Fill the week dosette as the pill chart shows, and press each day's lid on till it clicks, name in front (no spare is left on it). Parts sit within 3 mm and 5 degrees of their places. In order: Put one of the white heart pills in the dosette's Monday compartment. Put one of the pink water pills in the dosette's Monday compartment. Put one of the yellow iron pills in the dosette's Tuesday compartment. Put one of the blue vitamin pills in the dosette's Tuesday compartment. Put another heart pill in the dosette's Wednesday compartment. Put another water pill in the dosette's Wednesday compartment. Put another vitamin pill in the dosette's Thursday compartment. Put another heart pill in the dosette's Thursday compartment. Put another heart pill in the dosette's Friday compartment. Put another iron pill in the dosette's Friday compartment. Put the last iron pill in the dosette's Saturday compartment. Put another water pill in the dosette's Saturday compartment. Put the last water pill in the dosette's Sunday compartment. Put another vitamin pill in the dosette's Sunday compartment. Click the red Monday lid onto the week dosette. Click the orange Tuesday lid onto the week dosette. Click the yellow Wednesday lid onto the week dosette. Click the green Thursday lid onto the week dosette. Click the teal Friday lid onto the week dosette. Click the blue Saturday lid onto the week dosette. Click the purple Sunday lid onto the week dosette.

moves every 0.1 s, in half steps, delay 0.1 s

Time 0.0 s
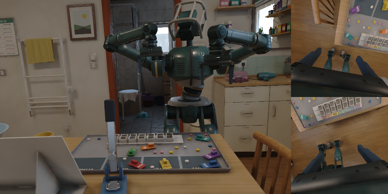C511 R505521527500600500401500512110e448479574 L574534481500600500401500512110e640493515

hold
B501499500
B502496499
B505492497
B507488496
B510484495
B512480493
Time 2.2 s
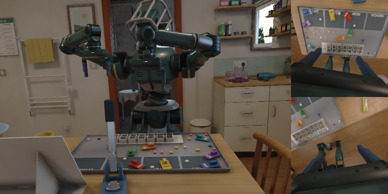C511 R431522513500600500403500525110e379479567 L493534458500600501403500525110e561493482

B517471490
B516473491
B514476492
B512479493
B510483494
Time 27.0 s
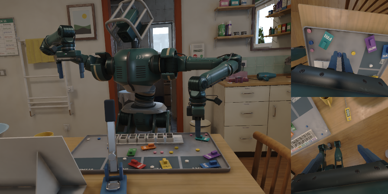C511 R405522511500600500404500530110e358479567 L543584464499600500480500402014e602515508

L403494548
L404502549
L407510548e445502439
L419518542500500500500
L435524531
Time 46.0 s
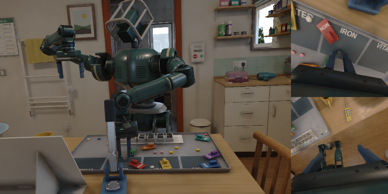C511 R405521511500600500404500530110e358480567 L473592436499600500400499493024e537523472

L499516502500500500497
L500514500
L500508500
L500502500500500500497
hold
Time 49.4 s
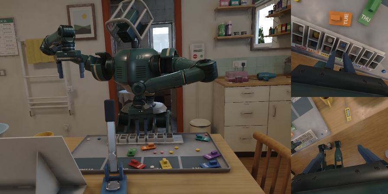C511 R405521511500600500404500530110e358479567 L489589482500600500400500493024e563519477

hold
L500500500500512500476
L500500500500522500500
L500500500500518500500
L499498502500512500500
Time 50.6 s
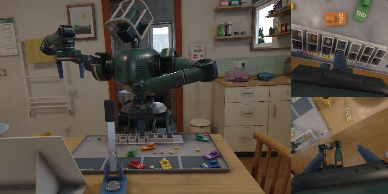C511 R405521511500600500404500530110e358479567 L489589482500600500400500507000e563519477

L500518500
L500514500
L500508500
hold
hold
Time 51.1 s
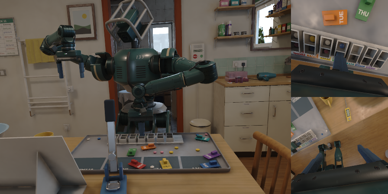C511 R405521511500600500404500530110e358479567 L489592482500600500400500507000e563520477

L501504498
L502504497
hold
L502502497
L501500498
L500494500
L500486500
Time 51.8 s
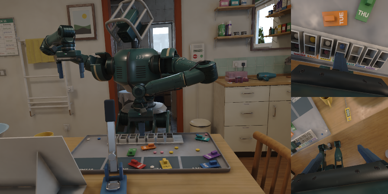C511 R405522511500600500404500530110e358480567 L489592481500600500400500507000e563520477

L499480502500500500524
L499486502
hold
hold
hold
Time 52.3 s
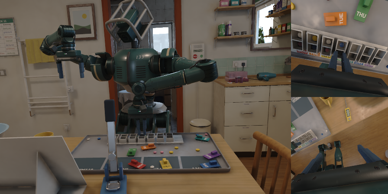C511 R405521511500600500404500530110e358479567 L489589482500600500400500507022e563519477

hold
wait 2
L482484502500490500500
L459468506500478500500
L428468509500460500500
L402476513500444500500
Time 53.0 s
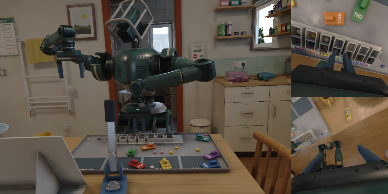C511 R405521511500600500404500530110e358479567 L483584482500600500400500495024e555517474

L385486516500432500500e383498484
L380492517500426500500
L380500517500424500500
L378506516499422502500
L378516516499422502500
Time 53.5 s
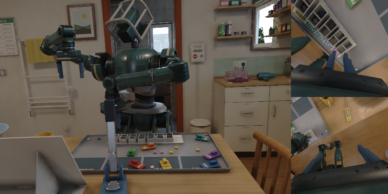C511 R405521511500600500404500530110e358480567 L452582487501600501424501435024e522519473

L383522515499424502500
L402532513499432502500
L426538510499446502500
L455536506499464502500
L478528500499482502500
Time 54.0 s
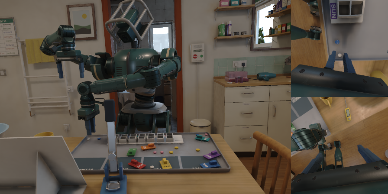C511 R405521511500600500404500530110e358480567 L425589490501600501475502403024e499525482

L494518498499494502500
hold
hold
hold
L501508498
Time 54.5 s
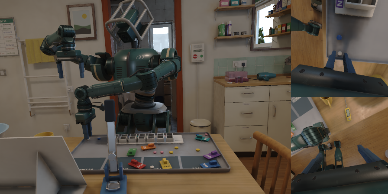C511 R405521511500600500404500530110e358480567 L424592490500600501480501402024e498526483

L501516498500500500497
L501516498
L500508500500500500497
hold
L500502500500500500497
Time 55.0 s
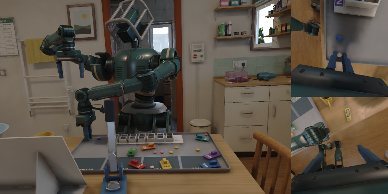C511 R405521511500600500404500530110e358480567 L424595490500600501480501402018e498528483

hold
L500500500500500500497
hold
L500498500500500500497
hold
L500500500
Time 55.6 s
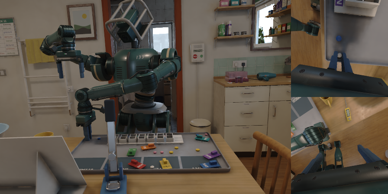C511 R405521511500600500404500530110e358480567 L424595490500600501480501402013e498528483

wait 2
L509480497
L523460494
L549452485
L572456479
L591464472500500500500
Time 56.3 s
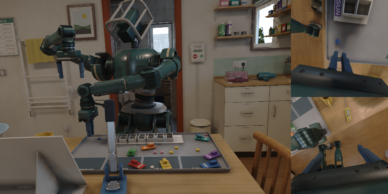C511 R405522511500600500404500530110e358480567 L432587488500600501480501402013e509522477

L601476472
L604486471
L605494470
L605504470
L602512470
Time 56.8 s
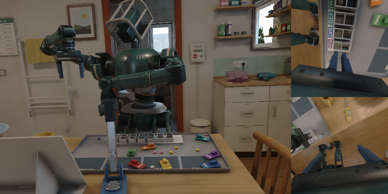C511 R405522511500600500404500530110e358480567 L459582480499600500480500402013e537520472

L589520476
L570524482
L542524488
L521522495
L507514497
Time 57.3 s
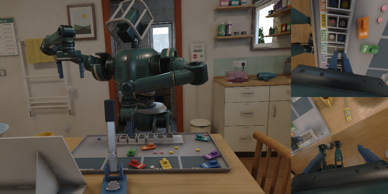C511 R405521511500600500404500530110e358480567 L477587475499600500480500402013e552521474

hold
L500500500
hold
L500500500500500500511
hold
hold
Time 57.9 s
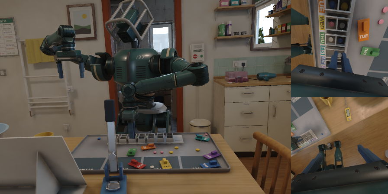C511 R405521511500600500404500530110e358480567 L478589475500600500480500402018e553522474

hold
hold
hold
L516484494
L537468484500502500500
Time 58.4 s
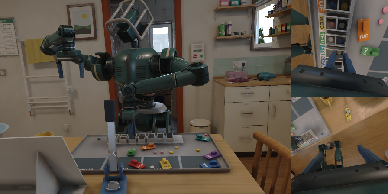C511 R405522511500600500404500530110e358480567 L478589475500600501480500402024e554521474

L565468472500504500500
L587476460500508500500
L603488454500508500500
L607498452500508500500e591486544
L610510451500508500500e581490548
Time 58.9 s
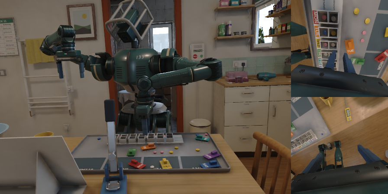C511 R405521511500600500404500530110e358479567 L500582466499600500475500403024e576517483

L605520452500508500500e570498547
L589532461501508498500
L569538469499506497500
L541534482498504499500
L517528492
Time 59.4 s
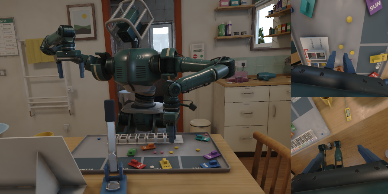C511 R405521511500600500404500530110e358479567 L524590455500600500468500405024e588518492

L504516498
hold
hold
hold
L500508500
L500516500500500500497
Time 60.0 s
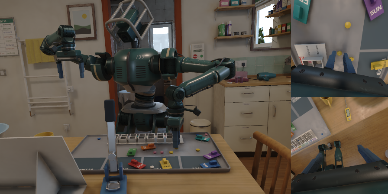C511 R405521511500600500404500530110e358479567 L525592455499600500468499405024e588519492

L500514500
L500508500
hold
hold
L500500500500500500497
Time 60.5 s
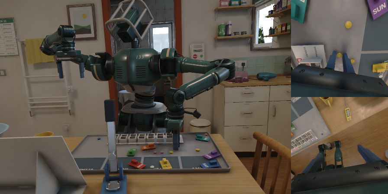C511 R405521511500600500404500530110e358479567 L525595455499600500468500405021e588520492

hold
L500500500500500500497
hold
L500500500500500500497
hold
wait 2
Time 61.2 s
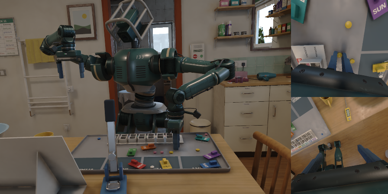C511 R405521511500600500404500530110e358479567 L525595455499600500468500405015e588520492

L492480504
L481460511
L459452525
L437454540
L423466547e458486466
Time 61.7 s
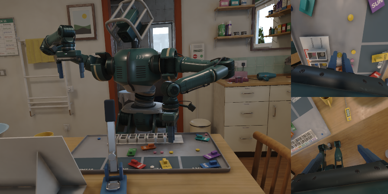C511 R405521511500600500404500530110e358479567 L516586460499600500468499405016e585518489

L415476551500500500508
L411486553500500500508
L413494554
L411504556
L414510553
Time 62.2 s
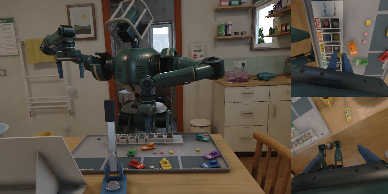C511 R405521511500600500404500530110e358479567 L492583474500600500468500405015e567518478

L426518544
L439524536502500501500
L463524523
L483520510
L495514504
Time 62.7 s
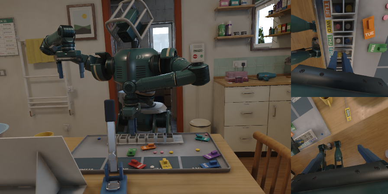C511 R405522511500600500404500530110e358479567 L479588482500600500468500405015e554522474

hold
hold
hold
L501498498500500500510
L500500500500500500509
L500500500
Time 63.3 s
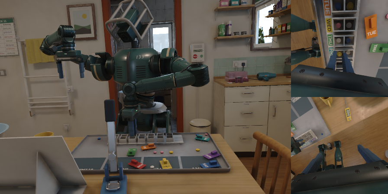C511 R405521511500600500404500530110e358479567 L479589482500600500468500405024e553523474

hold
hold
hold
L500500500500492500476
L500500500500482500500e498494499
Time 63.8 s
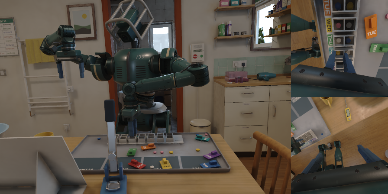C511 R405521511500600500404500530110e358479567 L479589482500600500470500405015e553523474

L499500502500468500500
L501498503500462500500
L501498503500474500500
L500500500500490500500
L499500502500498500500
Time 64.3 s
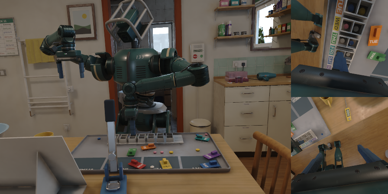C511 R405521511500600500404500530110e358479567 L479589483500600500493500400000e553522474

hold
L500500500
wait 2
L500504500
L500508500
L500514500
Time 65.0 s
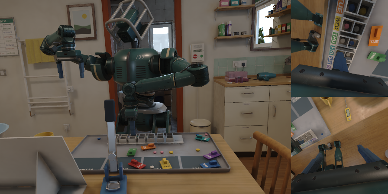C511 R405521511500600500404500530110e358479567 L479589483500600500493500400000e553523474

L500516500
L500514500
L500508500
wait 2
L499504497
L500504493
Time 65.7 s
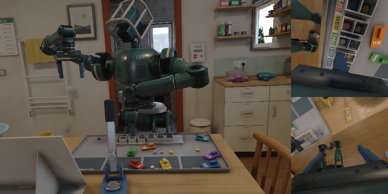C511 R405521511500600500404500530110e358479567 L479592483500600500493500400000e553524474

hold
L501502498
L502500501
L502494501
L502486501
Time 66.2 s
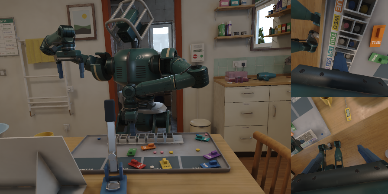C511 R405522511500600500404500530110e358480567 L479592482500600500493500400000e553524474

L499480502500500500524
L499486502
L500494500
hold
hold
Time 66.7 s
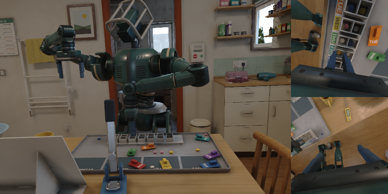C511 R405521511500600500404500530110e358479567 L479589482500600500493500400024e553523474

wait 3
L500500500500500500476
hold
L499500502
hold
hold
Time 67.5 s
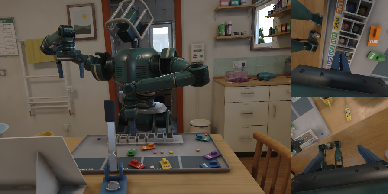C511 R405521511500600500404500530110e358479567 L479589483500600500493500400000e553523474

hold
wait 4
L500504500
L500508500
L500514500
L500518500
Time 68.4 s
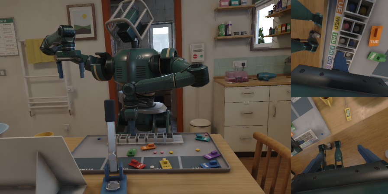C511 R405521511500600500404500530110e358479567 L479589483500600500493500400000e553523474

L500514500
L500506500
L500504500
hold
L501504498
L501504496
hold
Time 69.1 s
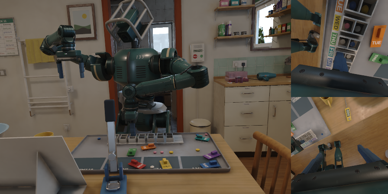C511 R405521511500600500404500530110e358479567 L479592483500600500493500400000e553524474

hold
L501500498
L500494500
L500486500
L501480503500500500524
L501486503
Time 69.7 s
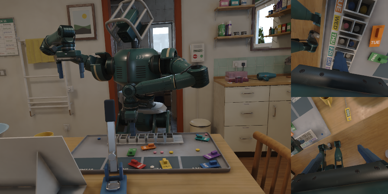C511 R405522511500600500404500530110e358479567 L479590482500600500493500400000e553523474

L500494500
hold
hold
hold
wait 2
L513484487500504500500
